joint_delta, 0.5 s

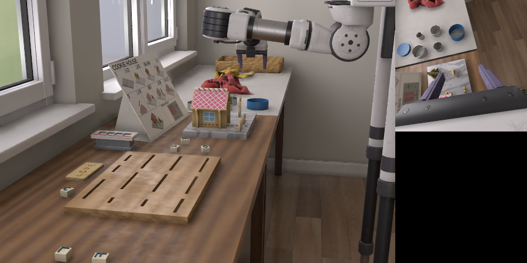R joints -8 97 89 112 93 54 -17, 550 -473 233, 1 -59 -81, -100 0 -1, 80. Torso joints 652. Base. Camera 335 1538 511, 20 -94 -26, -98 -21 0

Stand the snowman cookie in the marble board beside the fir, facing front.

done
